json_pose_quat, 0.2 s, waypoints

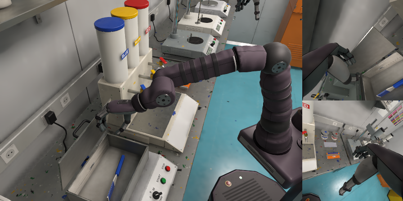R 484 70 1455, 0 0 -100, 100 0 0, 114, tips 15 -24 137, 21 109 141, 4 109 141, -13 110 136, -28 111 118. L 232 854 1234, -4 45 -89, -64 -70 -32, 35, tips 15 -17 139, 21 -67 140, 4 -67 140, -13 -67 136, -27 -70 121. Camera -318 940 1839, 69 -31 -66, -41 -91 0
{"right": {"position": [0.484, 0.070, 1.455], "rotation": [0.001, 0.707, 0.707, -0.001], "gripper": 0.114, "thumb": [0.015, -0.024, 0.137], "index": [0.021, 0.109, 0.141], "middle": [0.004, 0.109, 0.141], "ring": [-0.013, 0.110, 0.136], "little": [-0.028, 0.111, 0.118]}, "left": {"position": [0.232, 0.854, 1.234], "rotation": [0.209, -0.917, 0.327, 0.096], "gripper": 0.035, "thumb": [0.015, -0.017, 0.139], "index": [0.021, -0.067, 0.140], "middle": [0.004, -0.067, 0.140], "ring": [-0.013, -0.067, 0.136], "little": [-0.027, -0.070, 0.121]}}

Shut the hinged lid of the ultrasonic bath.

{"right": {"position": [0.485, 0.070, 1.455], "rotation": [0.000, 0.707, 0.707, 0.000]}, "left": {"position": [0.226, 0.854, 1.283], "rotation": [0.249, -0.902, 0.326, 0.136], "index": [0.020, -0.067, 0.140], "middle": [0.004, -0.066, 0.140], "ring": [-0.013, -0.066, 0.136]}}
